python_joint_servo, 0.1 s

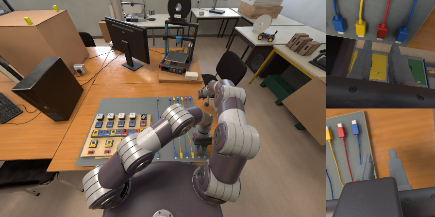R joints 16 33 44 51 15 27 -28, 627 -321 112, 45 0 -89, -1 -100 0, 27. L joints -57 57 6 75 -154 -59 40, 230 -232 64, -45 -1 -89, 0 -100 1, 29. Torso joints 623. Base. Camera 18 -5 763, 62 -2 -79, -3 -100 0
right.servo_j([0.274, 0.573, 0.769, 0.893, 0.267, 0.467, -0.481])
right.gripper.move(0.027)
left.servo_j([-0.998, 0.992, 0.111, 1.312, -2.680, -1.031, 0.696])
left.gripper.move(0.029)
torso.move(0.623)
base.move(0.000, 0.000, 0.000)

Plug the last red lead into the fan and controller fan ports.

left.servo_j([-0.995, 0.998, 0.110, 1.306, -2.676, -1.041, 0.691])
